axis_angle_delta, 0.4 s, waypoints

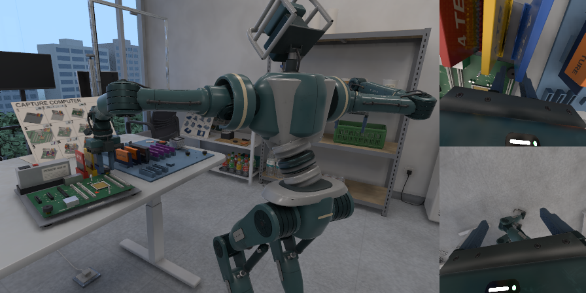R 140 -498 167, 1 1 -100, -91 -42 -1, 110. L 329 596 49, 0 0 -100, 39 -92 0, 28. Base. Camera -676 610 413, 86 -42 -28, -44 -90 3

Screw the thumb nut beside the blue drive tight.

left position: 0.0 0.0 0.0; rotation: -0.01 0.00 1.00 54.1
